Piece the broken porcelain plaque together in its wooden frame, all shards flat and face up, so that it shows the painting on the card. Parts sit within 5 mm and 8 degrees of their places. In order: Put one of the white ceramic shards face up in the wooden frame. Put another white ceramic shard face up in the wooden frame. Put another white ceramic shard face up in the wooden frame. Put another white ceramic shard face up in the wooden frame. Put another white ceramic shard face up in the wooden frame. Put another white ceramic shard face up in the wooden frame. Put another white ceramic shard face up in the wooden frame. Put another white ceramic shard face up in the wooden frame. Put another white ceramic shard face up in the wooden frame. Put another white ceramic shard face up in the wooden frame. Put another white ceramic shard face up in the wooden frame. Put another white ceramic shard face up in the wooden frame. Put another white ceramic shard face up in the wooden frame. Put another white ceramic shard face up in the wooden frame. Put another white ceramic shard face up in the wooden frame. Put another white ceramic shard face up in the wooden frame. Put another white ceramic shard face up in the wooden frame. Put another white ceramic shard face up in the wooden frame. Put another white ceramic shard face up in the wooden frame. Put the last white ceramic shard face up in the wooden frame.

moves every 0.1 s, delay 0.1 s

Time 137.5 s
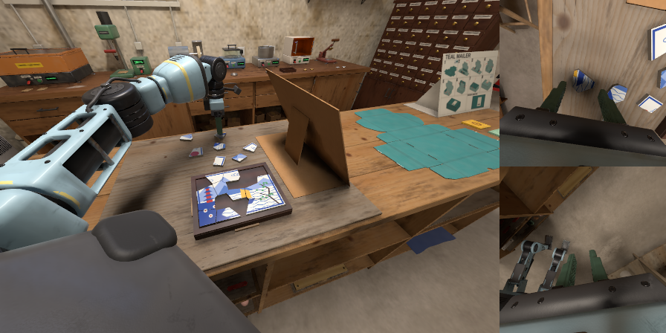C541 R586578246500600500599500486026e621536178 L467588403500600500523500403060e430541337 E538541

L501517500
L500519500500501500500
L500514500
L500508499
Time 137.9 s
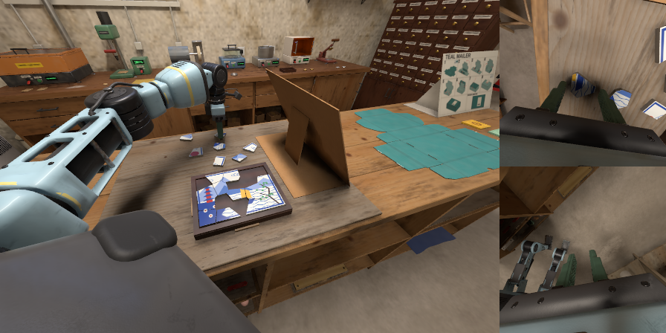C541 R586578246500600500599500486026e621536178 L467593403500600500523500403060e430543337 E538541

hold
L500500500
L500500500500500500460
L500500500500500500460
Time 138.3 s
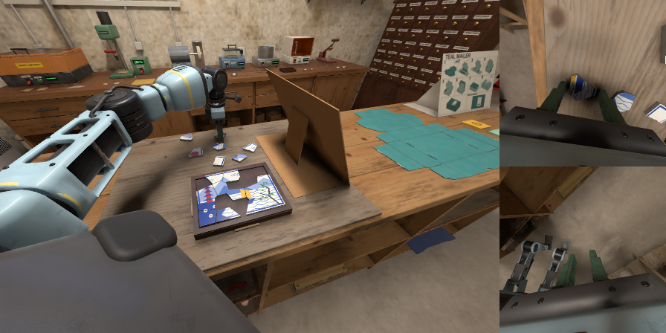C541 R586578246500600500599500486026e621536178 L467595403500600500523500403060e429544337 E538541

L500500500500500500460
L500500500500500500490
L500500500500500500490
L500500500500500500490
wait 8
L499488500500500501500e502490500
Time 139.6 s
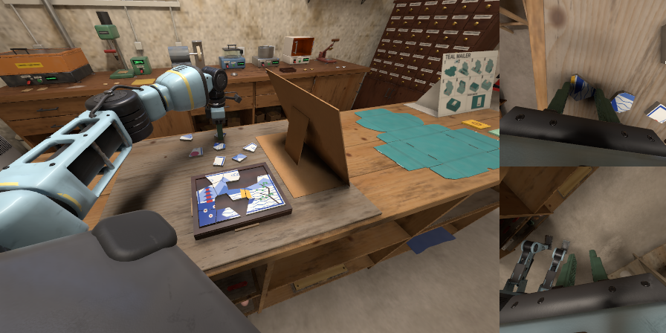C541 R586578246500600500599500486026e621536178 L467595403500600500523500403047e429544337 E538541

L500477498
L503474488500500501500
L506480477
L509488464500499500500
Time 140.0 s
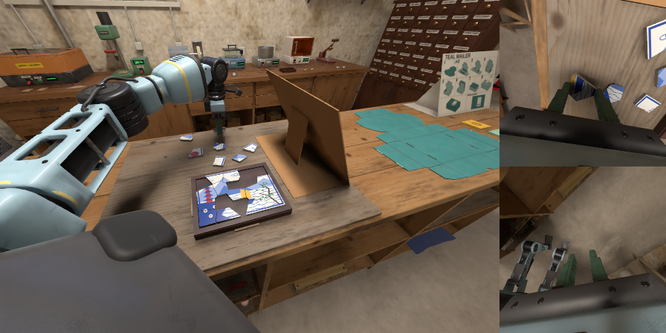C541 R586578246500600500599500486026e621536178 L468587399498600500522501403047e428540336 E538541

L512497453
L514500448499499499500
L515500446499499499500
L515500446499499499500e481500494
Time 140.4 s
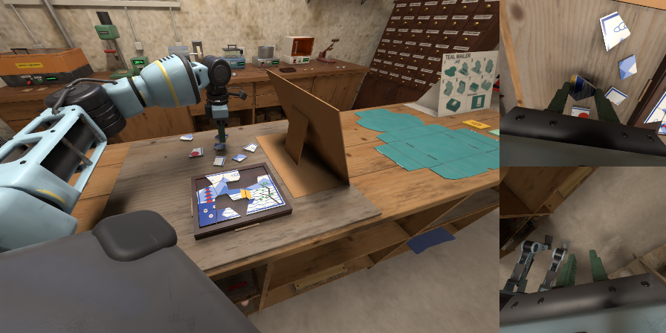C541 R586578246500600500599500486026e621536178 L473585380498600501524501403047e416540334 E538541

L515501445499499499500e486498496
L515501445499499499500e491499497
L515500445e496499497
L515500446499499499500e498498499
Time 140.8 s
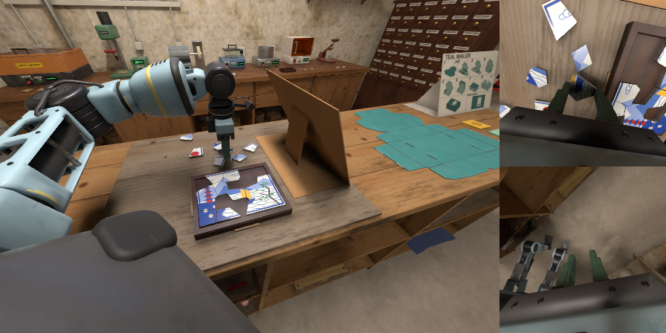C541 R586578246500600500599500486026e621536178 L481585353499600501525501403047e409540331 E538541

L515500446
L516500445499499499500
L516500445
L515500445499499500500
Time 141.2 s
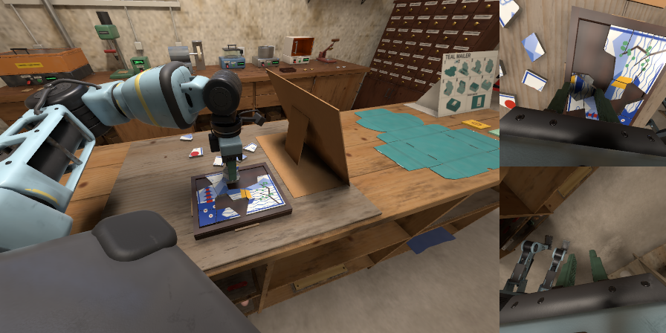C541 R586578246500600500599500486026e621536178 L487585330500600501526501404047e411539332 E538541

L515501446499499499500e521492505
L513503455499499499500
L509504467
L506503482
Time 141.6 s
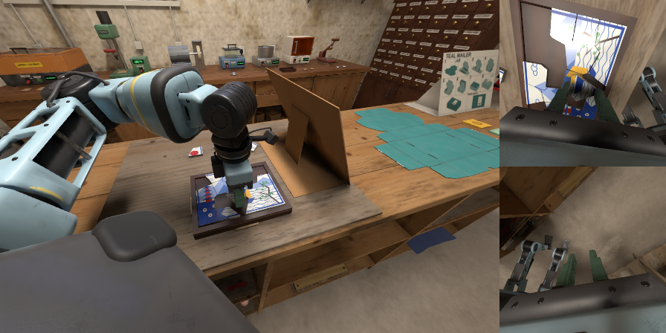C541 R585577246500600500599500486026e621536178 L491585312500600501528501404047e418536334 E538541

hold
hold
L500500500
hold
L500502500
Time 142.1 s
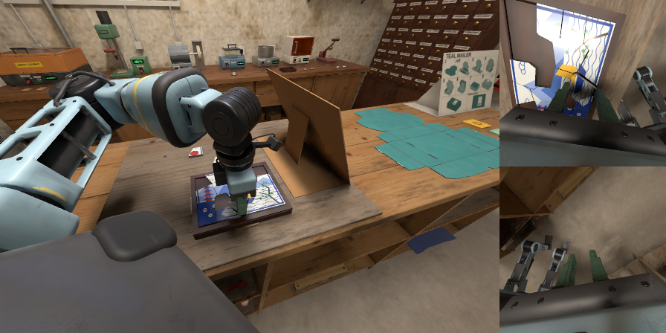C541 R585577246500600500599500486026e621535178 L492586309500600500528500404047e420536334 E538541

L501503500
hold
L500501500
L500504500
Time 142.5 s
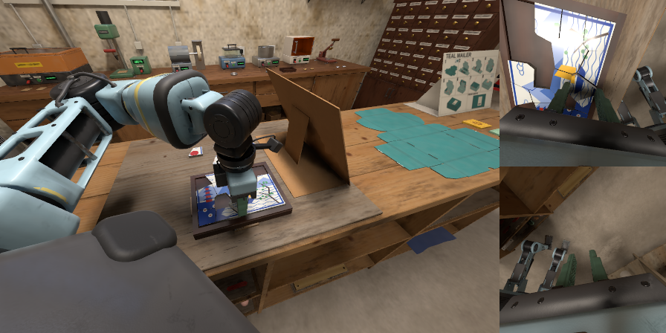C541 R585577246500600500599500486026e621535178 L493587309500600500528500404047e421536334 E538541

L500507500
L500505500
L500502500
hold
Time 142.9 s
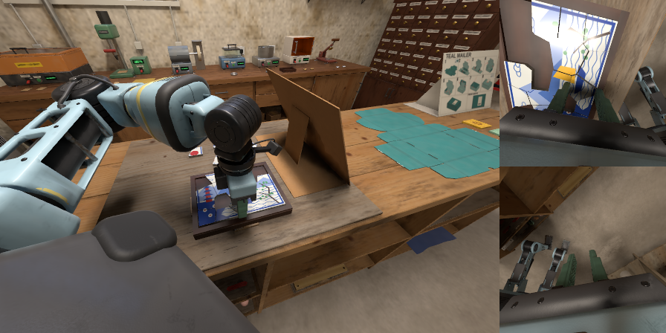C541 R585577246500600500599500486026e621535178 L492589309500600500528500404047e421537334 E538541

L500500499
hold
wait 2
L500500500500500500510
L500500500500500500506
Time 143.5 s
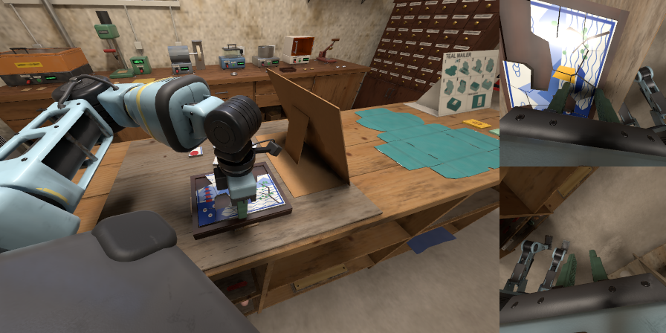C541 R585577246500600500599500486026e621535178 L492589309500600500528500404048e421537334 E538541

hold
hold
L500497500
L500492500
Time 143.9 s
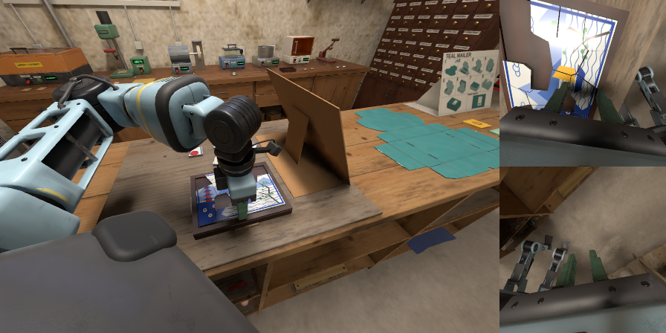C541 R585577246500600500599500486026e621535178 L492589309500600500528500404053e421537334 E538541

L500489506501499500504
L500490517501496500500
L500493531500493500500
L501497546500491500500
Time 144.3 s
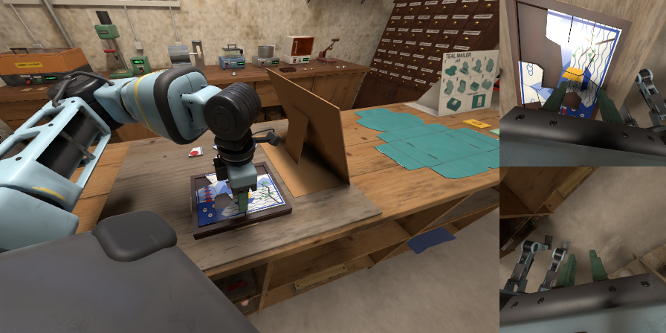C541 R585577246500600500599500486026e621535178 L493584314500600501531500405057e420536334 E538541

L501500556500489500500e493503499
L501501558500488500500e497501499
L501501558501488500500e502501501
L501500558501489500500e507502502
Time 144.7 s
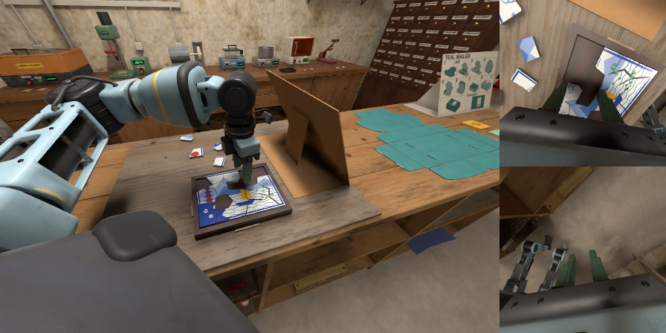C541 R586578246500600500599500486026e621536178 L493585337500600500546499411057e417538334 E538541

L501499558501489500500e511500503
L501500558501488500500e515499504
L501501558501488500500e519499504
L502501558501489500500e526499505
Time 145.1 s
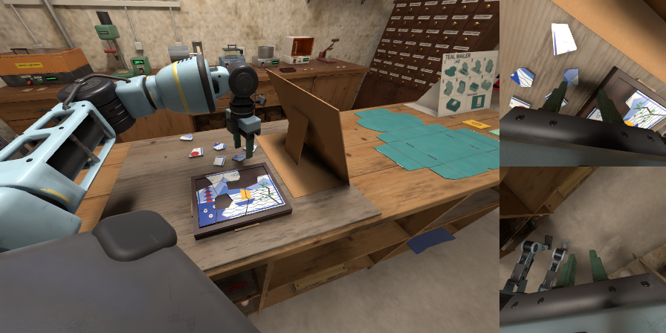C541 R586578246500600500599500486026e621536178 L493585362500600500561500421057e422538335 E538541

L502503553501490501500
L501508541501492500500
L501510527501494500500
L501506513
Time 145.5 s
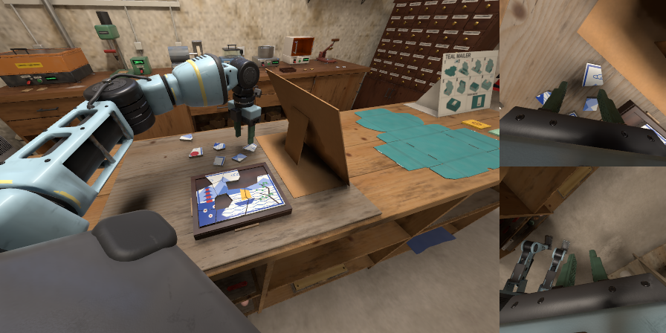C541 R585578246500600500599500486026e621536178 L493587382500600499571500430057e432539336 E538541

hold
hold
L504494494
L509490489
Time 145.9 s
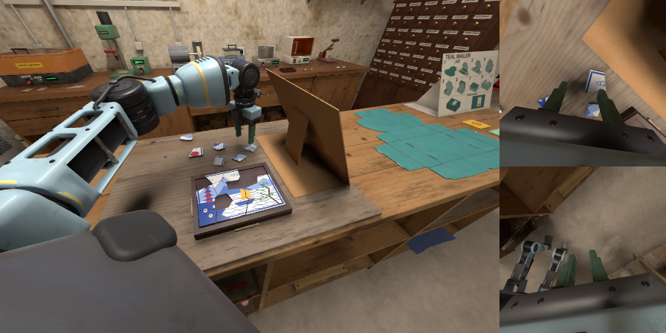C541 R586578246500600500599500486026e621536178 L494588384500600500572500431057e434539337 E538541

L512497486500499500500
L511507486
L506508491
hold
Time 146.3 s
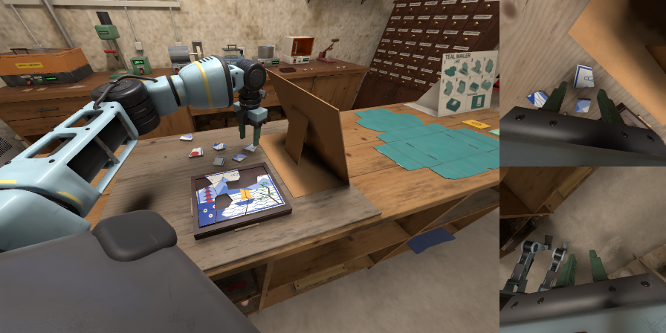C541 R586578246500600500599500486026e621536178 L498588378499600500573501431057e435539337 E538541

hold
hold
L500509501
L500517501
L500519500
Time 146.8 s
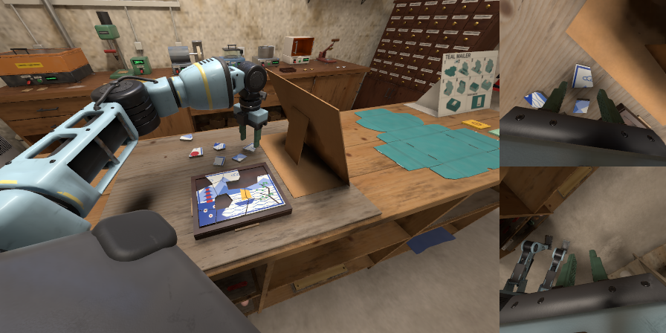C541 R586578246500600500599500486026e621536178 L498589378500600500573500431057e435540337 E538541

L500515500500500499500e497504500
L500508500e498500500
L500502500
hold
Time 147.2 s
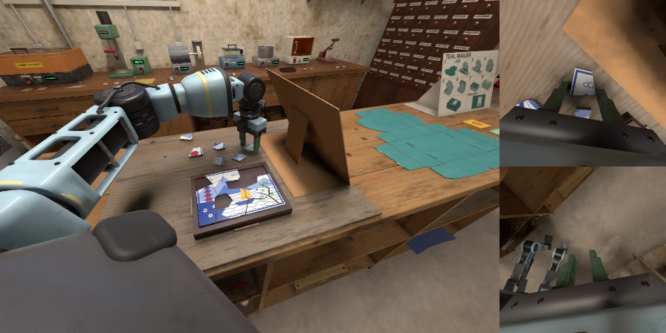C541 R585578246500600500599500486026e621536178 L498595378500600500573500432057e434542337 E538541

L500500500500500500460
L500500500500500500460
L500500500500500500460
L500500500500500500490
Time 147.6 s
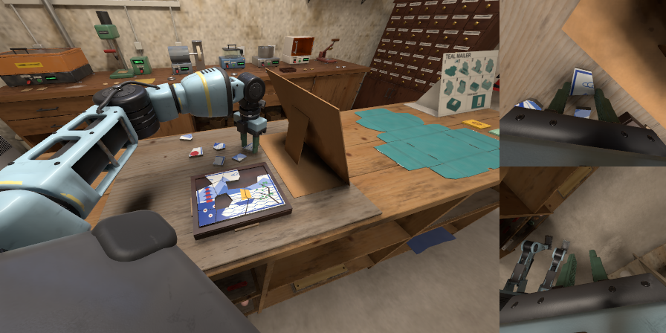C541 R585578246500600500599500486026e621536178 L498595378500600500573500431044e434542337 E538541

L500500500500500500490
L500500500500500500490
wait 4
L500489500
L499477498501499500500
L495474490501494500500
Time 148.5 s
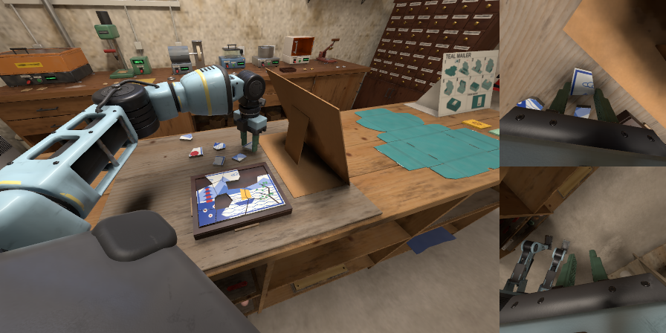C541 R585578246500600500599500486026e621536178 L498592378500600500573500432043e434541337 E538541

L488480479500488500500
L479489467500480500500
L473496458500474499500e458498493
L471499453499472499500e456499488
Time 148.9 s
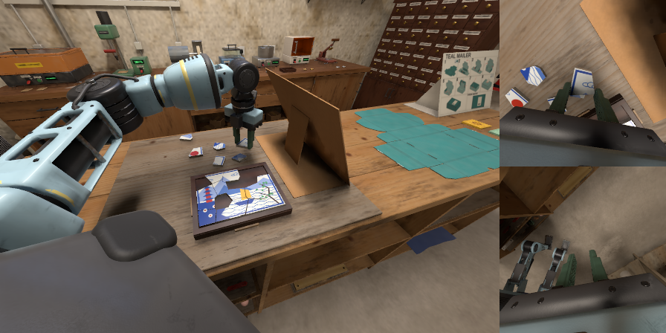C541 R585578246500600500599500486026e621536178 L492585367500600502586501450043e425538336 E538541

L471500452499471499500e460501488
L471501452499471500500e461503486
L471500452499471500500e464502485
L470500452499471500500
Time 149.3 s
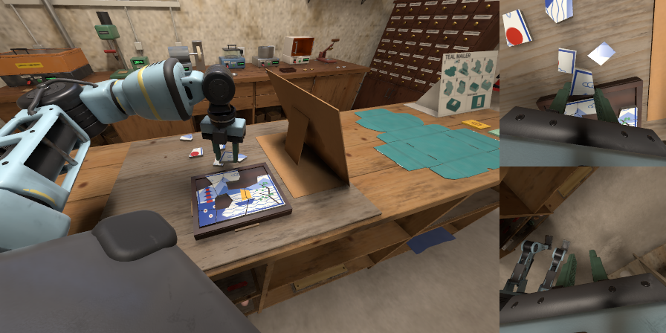C541 R586578246500600500599500486026e621536178 L480585347500600501599500490043e408539331 E538541

L471501454499472499500
L477503462499477499500
L483504472499483500500
L491504485499491500500
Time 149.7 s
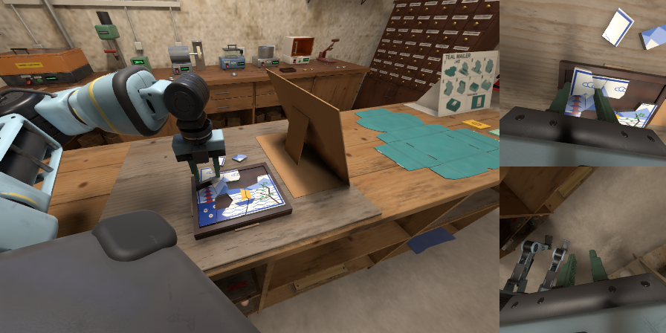C541 R586578246500600500599500486026e621536178 L468586328500600501596500529043e393541323 E538541

hold
hold
hold
L500501499
L499503499
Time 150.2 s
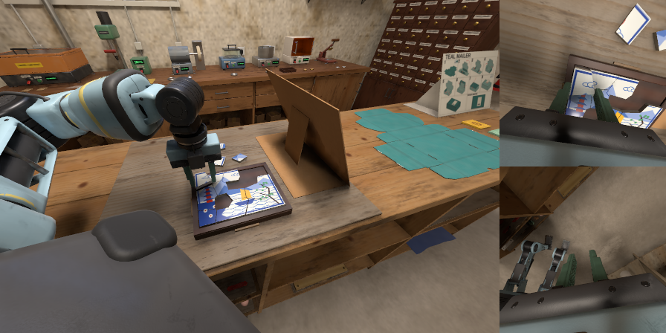C541 R586578246500600500599500486026e621536178 L467587327500600500595500531043e392542322 E538541

hold
L500502500
L500504500
L500507500
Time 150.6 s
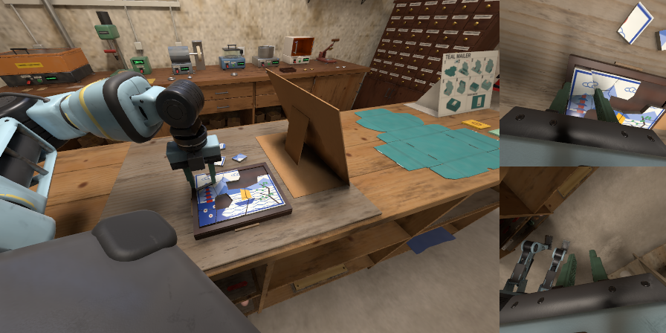C541 R586578246500600500599500486026e621536178 L467588327500600500595500531043e391542322 E538541

L500505500
hold
hold
L500500500500500500510
